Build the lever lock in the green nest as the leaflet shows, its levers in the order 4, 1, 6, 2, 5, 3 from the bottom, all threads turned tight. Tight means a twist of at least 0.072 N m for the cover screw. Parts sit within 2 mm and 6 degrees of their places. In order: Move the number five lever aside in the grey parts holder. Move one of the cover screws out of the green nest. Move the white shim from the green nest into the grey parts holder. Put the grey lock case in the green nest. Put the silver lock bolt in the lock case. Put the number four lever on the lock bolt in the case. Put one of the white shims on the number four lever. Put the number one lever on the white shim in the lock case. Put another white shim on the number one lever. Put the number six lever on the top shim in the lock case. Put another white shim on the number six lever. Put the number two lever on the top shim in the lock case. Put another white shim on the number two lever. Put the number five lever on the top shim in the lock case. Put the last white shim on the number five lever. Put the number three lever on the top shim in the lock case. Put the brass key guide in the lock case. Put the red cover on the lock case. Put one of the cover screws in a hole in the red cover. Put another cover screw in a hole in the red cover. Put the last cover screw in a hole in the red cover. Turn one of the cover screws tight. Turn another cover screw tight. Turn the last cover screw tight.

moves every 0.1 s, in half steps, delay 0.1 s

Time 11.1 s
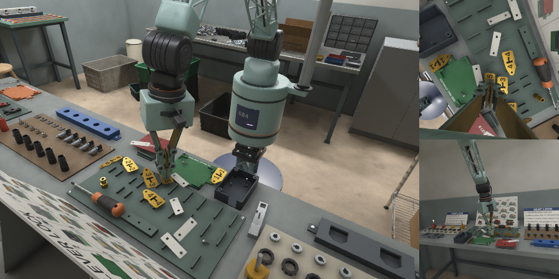C535 R470625390497600497408496461000e511454464

R496506502498502498500
hold
R500506500500500500500
hold
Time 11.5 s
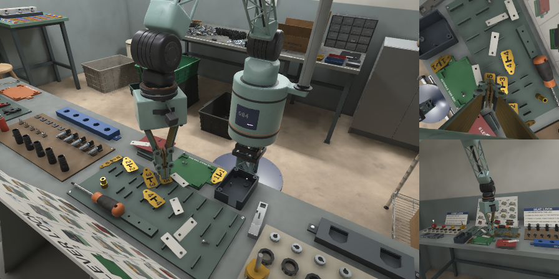C535 R469625390500600496407498462000e510454464

hold
R500492500
R500480500500502500540
R500472500500506500540
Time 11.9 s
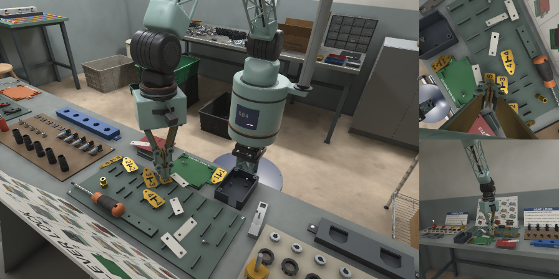C535 R469624390500600496407499462000e510453465

R498474498500514500540
R498482498500536498540
R498490500500556496540
R496498500500566496540
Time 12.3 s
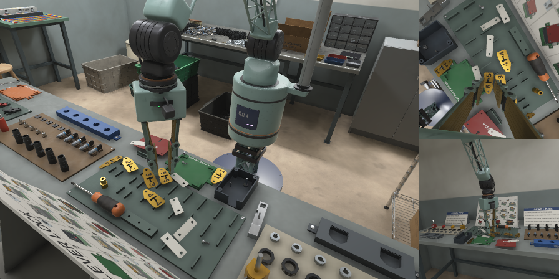C535 R469619390500600495403499475039e511452467

R496500500500570498540
R496498500500572498500
R498498500500574496500
R496498500500574496500
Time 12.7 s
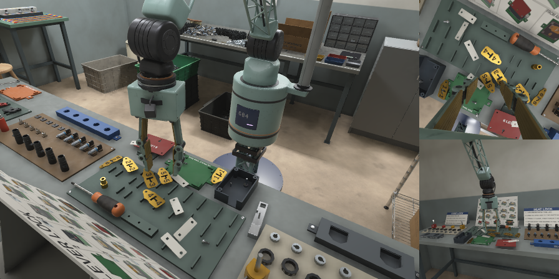C535 R468618390500600495406502534080e511452467

R496498502500572496500
R496498502500572498500
R496500500500570498500
R498500498500558498500
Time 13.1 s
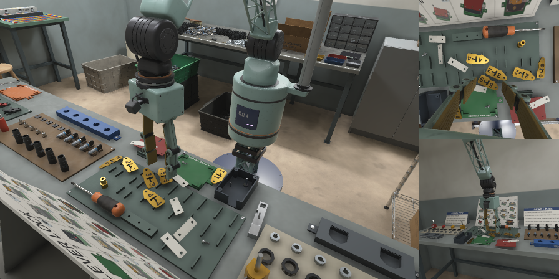C535 R468618390500600496437503578080e510452468

R498502500500542498500
R500508500500524498500
R500512500500510500500
R500510500
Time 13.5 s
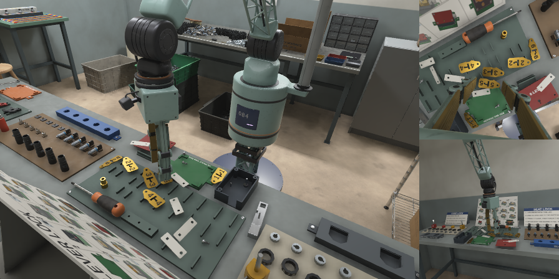C535 R467619390500600496461504592080e510452467

R500504500500500500500
hold
hold
hold
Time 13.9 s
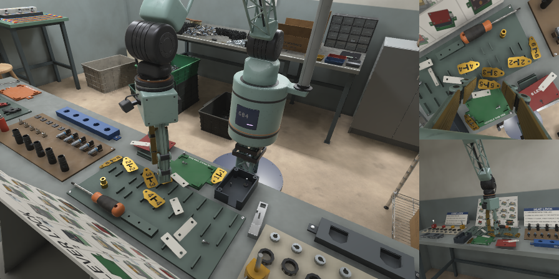C535 R467620390500600496462504592080e510453467

R500508502500498496500
R500518504501498492500
R498522502
R500518502500500496500
R502514500
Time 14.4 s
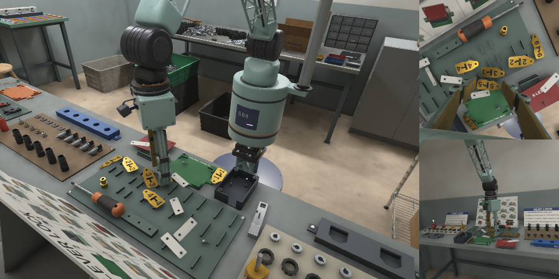C535 R467623391504600496461505592080e507455465

R500514500
hold
hold
R500500500
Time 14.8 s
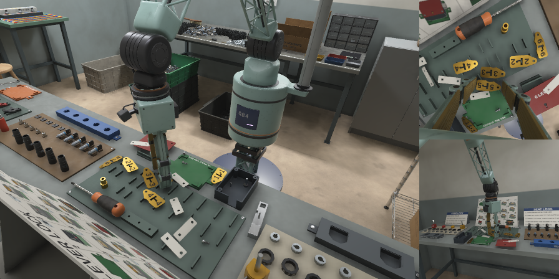C535 R467625391505600497461505592080e506456464

R500500500500500500490
hold
hold
hold
